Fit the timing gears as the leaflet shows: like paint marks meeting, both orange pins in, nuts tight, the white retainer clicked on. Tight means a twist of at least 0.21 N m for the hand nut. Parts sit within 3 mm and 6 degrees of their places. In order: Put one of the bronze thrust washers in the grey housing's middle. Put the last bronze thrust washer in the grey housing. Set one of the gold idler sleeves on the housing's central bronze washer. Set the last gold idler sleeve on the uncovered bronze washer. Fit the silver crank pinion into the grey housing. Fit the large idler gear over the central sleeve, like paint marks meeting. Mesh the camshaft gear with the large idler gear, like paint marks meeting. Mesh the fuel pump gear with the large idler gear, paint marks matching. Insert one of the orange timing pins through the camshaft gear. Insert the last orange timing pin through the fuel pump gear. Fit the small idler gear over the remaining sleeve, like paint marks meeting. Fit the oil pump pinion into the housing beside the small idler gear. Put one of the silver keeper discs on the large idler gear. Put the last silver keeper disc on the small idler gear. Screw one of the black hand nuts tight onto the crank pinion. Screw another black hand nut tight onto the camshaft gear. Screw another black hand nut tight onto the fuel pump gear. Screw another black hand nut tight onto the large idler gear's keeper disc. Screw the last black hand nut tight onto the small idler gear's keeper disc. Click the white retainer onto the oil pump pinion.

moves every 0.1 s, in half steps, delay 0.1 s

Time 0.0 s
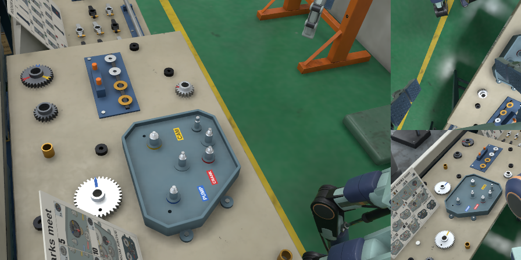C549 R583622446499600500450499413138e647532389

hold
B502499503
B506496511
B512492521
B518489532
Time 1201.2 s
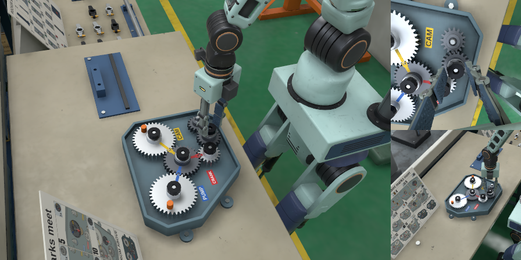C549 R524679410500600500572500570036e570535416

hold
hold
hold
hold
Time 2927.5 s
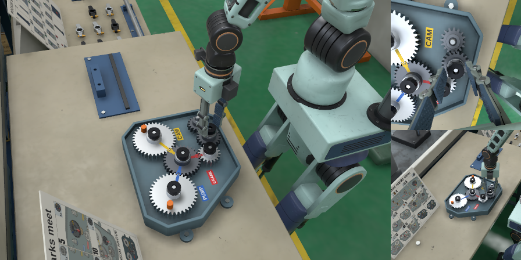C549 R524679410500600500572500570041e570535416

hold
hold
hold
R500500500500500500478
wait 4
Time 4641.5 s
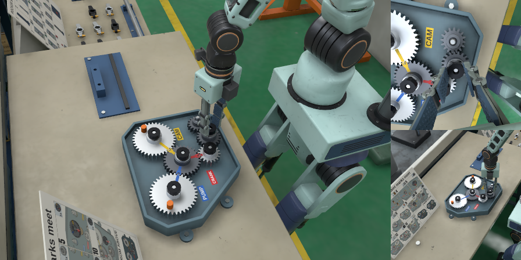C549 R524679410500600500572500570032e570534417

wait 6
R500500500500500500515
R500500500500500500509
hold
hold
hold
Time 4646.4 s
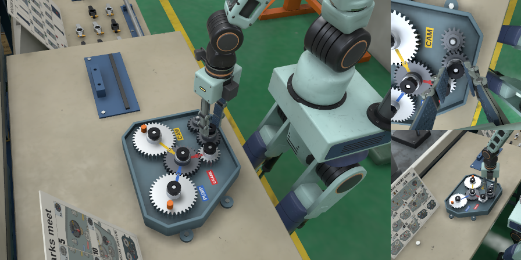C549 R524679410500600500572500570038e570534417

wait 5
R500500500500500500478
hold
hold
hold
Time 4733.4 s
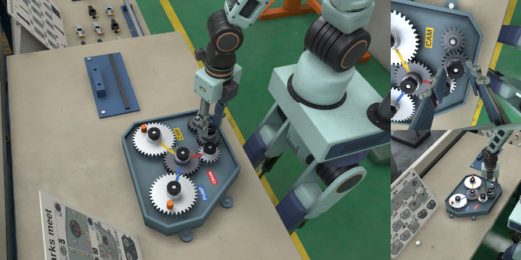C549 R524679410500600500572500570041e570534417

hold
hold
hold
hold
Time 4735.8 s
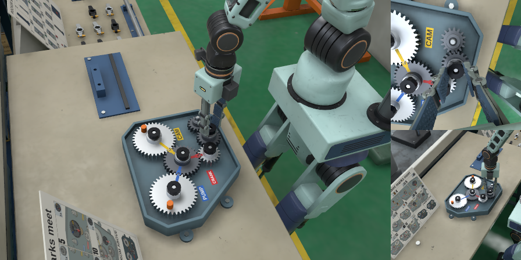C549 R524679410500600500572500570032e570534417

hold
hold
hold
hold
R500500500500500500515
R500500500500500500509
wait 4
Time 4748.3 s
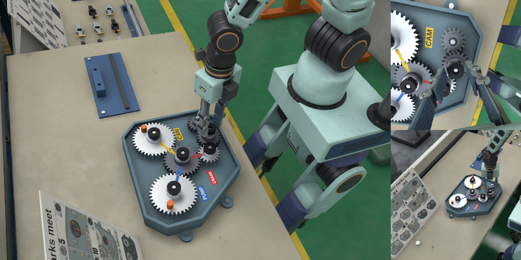C549 R524679410500600500572500570041e570534417

hold
hold
hold
R500500500500500500478
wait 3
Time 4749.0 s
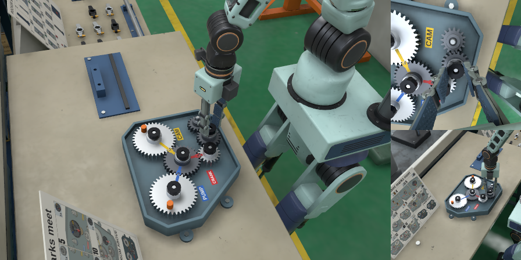C549 R524679410500600500572500570032e570534417

hold
hold
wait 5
R500500500500500500515
R500500500500500500509
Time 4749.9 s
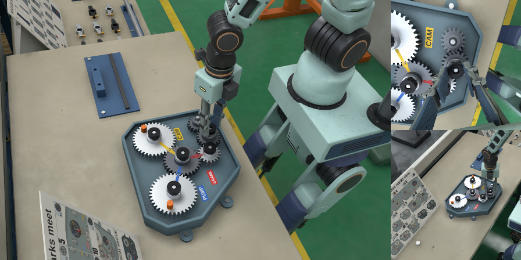C549 R524679410500600500572500570031e570534417

hold
hold
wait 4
R500500500500500500478
hold
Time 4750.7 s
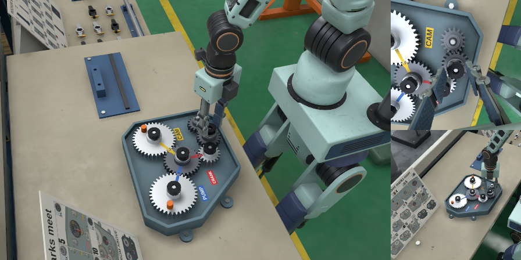C549 R524679410500600500572500570041e570534417

hold
hold
hold
hold
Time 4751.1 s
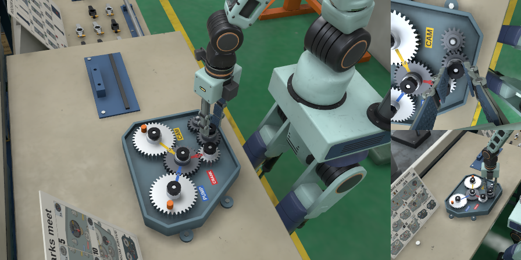C549 R524679410500600500572500570032e570534417

hold
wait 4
R500500500500500500515
R500500500500500500509
hold
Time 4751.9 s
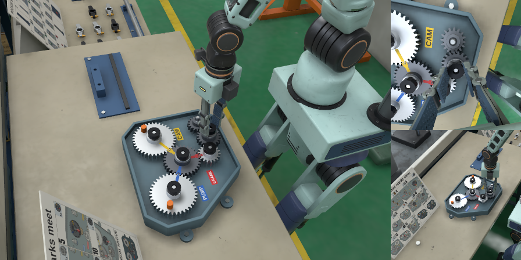C549 R524679410500600500572500570032e570534417

hold
hold
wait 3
R500500500500500500478
hold
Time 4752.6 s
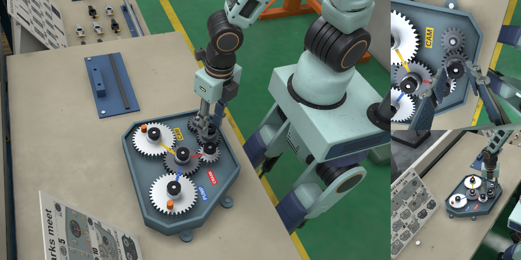C549 R524679410500600500572500570041e570534417

hold
hold
hold
hold
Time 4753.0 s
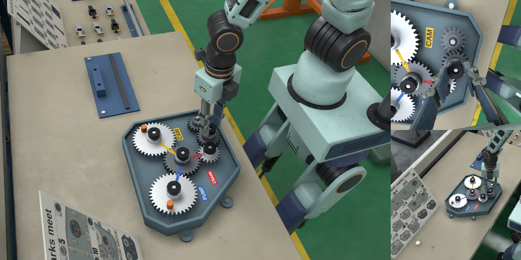C549 R524679410500600500572500570032e570534417

hold
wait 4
R500500500500500500515
R500500500500500500509
hold
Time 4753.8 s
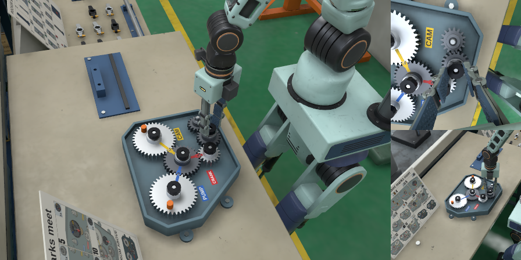C549 R524679410500600500572500570034e570534417

hold
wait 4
R500500500500500500478
hold
hold
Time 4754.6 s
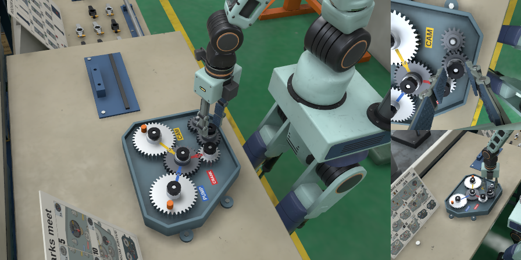C549 R524679410500600500572500570039e570534417

hold
hold
hold
hold
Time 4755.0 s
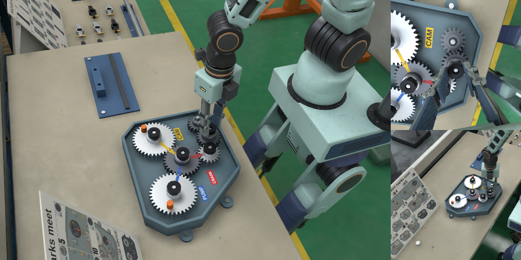C549 R524679410500600500572500570031e570534417

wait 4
R500500500500500500514
R500500500500500500509
hold
hold
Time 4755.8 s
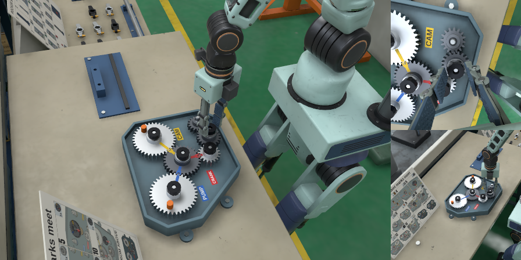C549 R524679410500600500572500570041e570534417

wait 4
R500500500500500500478
hold
hold
hold
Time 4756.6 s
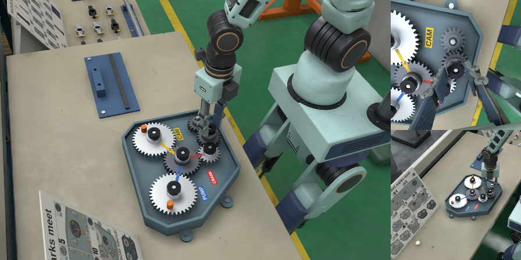C549 R524679410500600500572500570033e570534417

hold
hold
hold
hold
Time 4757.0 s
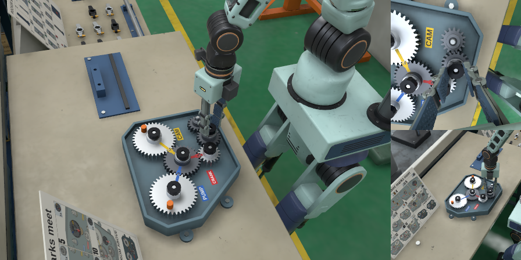C549 R524679410500600500572500570031e570534417

hold
hold
hold
R500500500500500500514
R500500500500500500509
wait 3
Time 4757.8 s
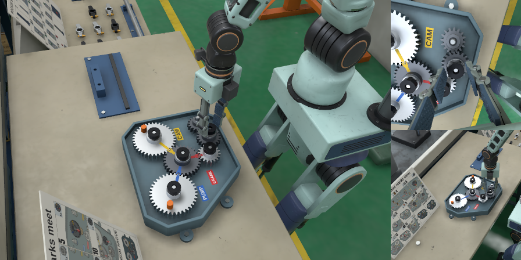C549 R524679410500600500572500570041e570534417

hold
hold
hold
R500500500500500500478
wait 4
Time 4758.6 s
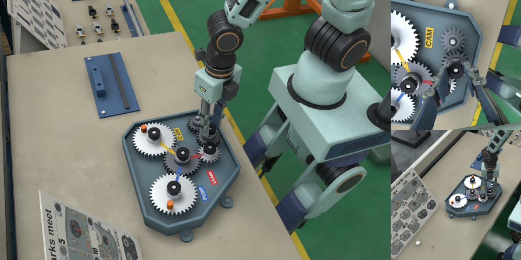C549 R524679410500600500572500570032e570534417

hold
hold
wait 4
R500500500500500500514
R500500500500500500509
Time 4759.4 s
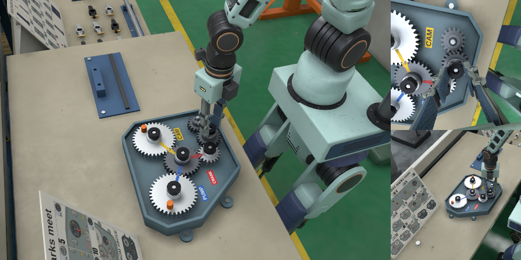C549 R524679410500600500572500570031e570534417

hold
hold
hold
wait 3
R500500500500500500478
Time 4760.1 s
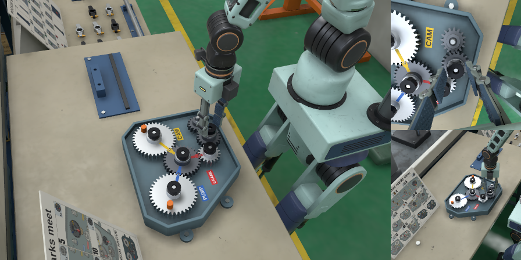C549 R524679410500600500572500570040e570534417

hold
hold
hold
hold
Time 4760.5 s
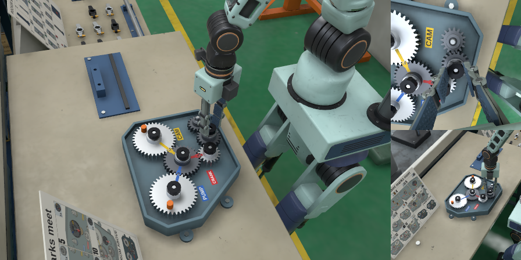C549 R524679410500600500572500570032e570534417

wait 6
R500500500500500500515
R500500500500500500509
hold
hold
hold
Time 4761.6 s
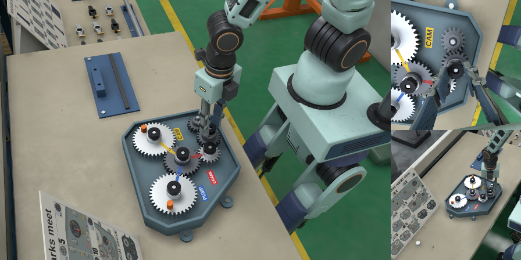C549 R524679410500600500572500570031e570534417

hold
hold
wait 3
R500500500500500500478
hold
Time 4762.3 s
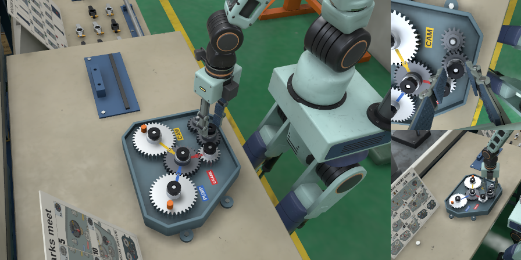C549 R524679410500600500572500570041e570534417

hold
hold
hold
hold
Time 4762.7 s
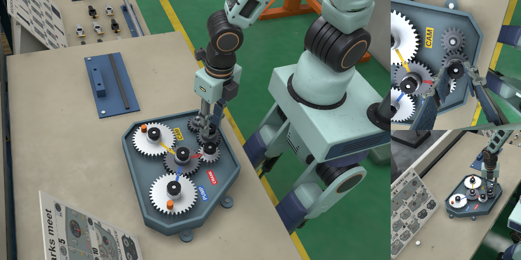C549 R524679410500600500572500570032e570534417

hold
hold
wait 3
R500500500500500500514
R500500500500500500509
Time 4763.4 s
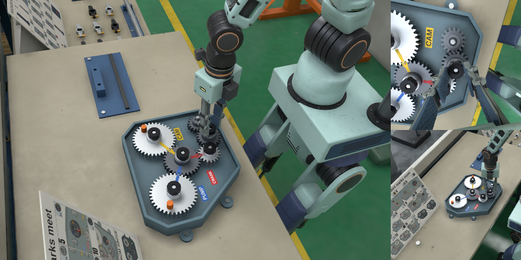C549 R524679410500600500572500570032e570534417

hold
hold
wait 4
R500500500500500500478
hold
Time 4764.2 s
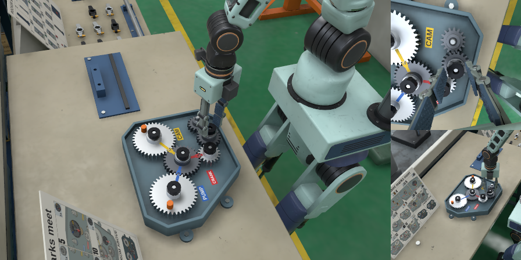C549 R524679410500600500572500570040e570534417

hold
hold
hold
hold
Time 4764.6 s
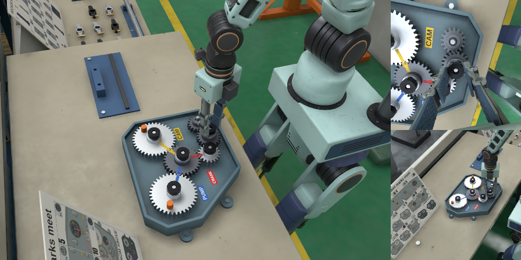C549 R524679410500600500572500570031e570534417

hold
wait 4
R500500500500500500515
R500500500500500500509
hold
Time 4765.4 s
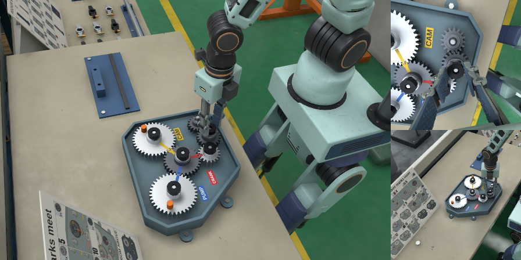C549 R524679410500600500572500570037e570534417

hold
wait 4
R500500500500500500478
hold
hold
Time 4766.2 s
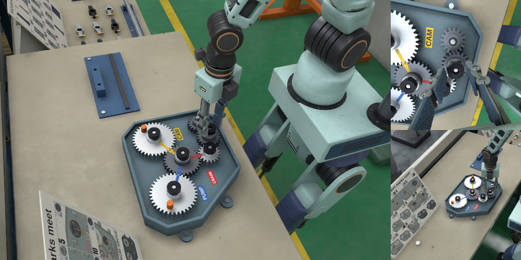C549 R524679410500600500572500570040e570534417

hold
hold
hold
hold
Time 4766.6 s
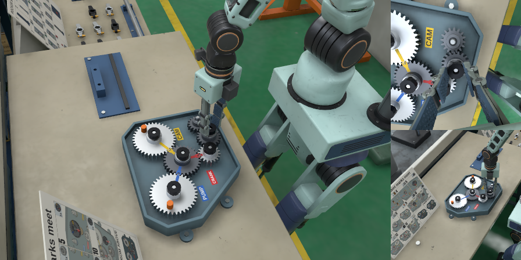C549 R524679410500600500572500570032e570534417

hold
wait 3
R500500500500500500514
R500500500500500500509
hold
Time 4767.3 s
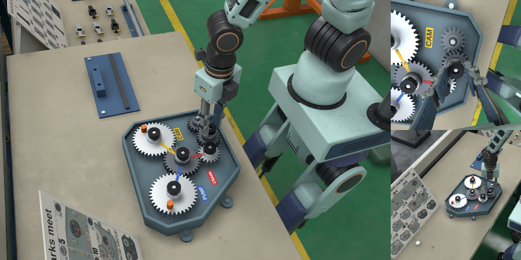C549 R524679410500600500572500570039e570534417

hold
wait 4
R500500500500500500478
hold
hold
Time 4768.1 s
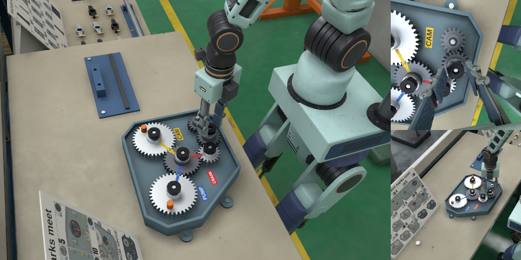C549 R524679410500600500572500570037e570534417

hold
hold
hold
hold
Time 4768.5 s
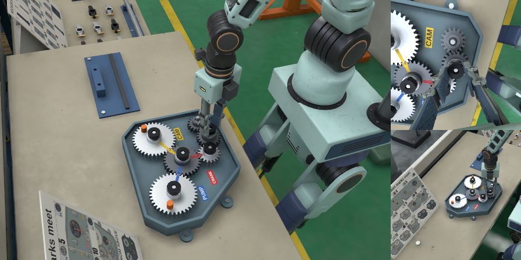C549 R524679410500600500572500570031e570534417

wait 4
R500500500500500500515
R500500500500500500509
hold
hold
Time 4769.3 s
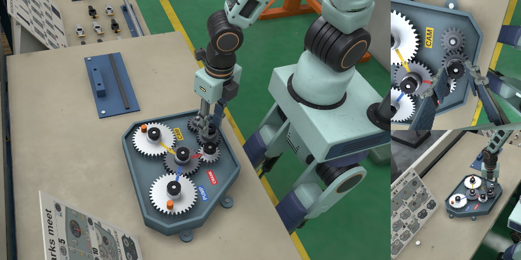C549 R524679410500600500572500570041e570534417

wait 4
R500500500500500500478
hold
hold
hold
